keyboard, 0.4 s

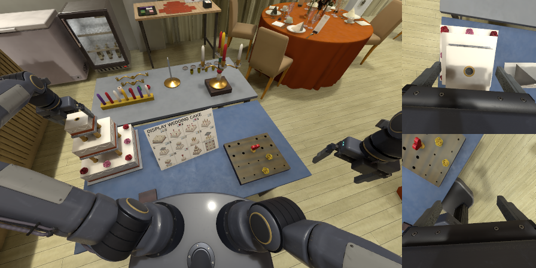R 434 449 168, 0 100 0, 83 0 -55, 110. L -548 496 416, -8 97 24, 94 0 33, 110. Base. Head -2 56. Camera 828, 0 83 56, 100 0 0

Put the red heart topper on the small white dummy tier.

L> d65 r26 w2 e3
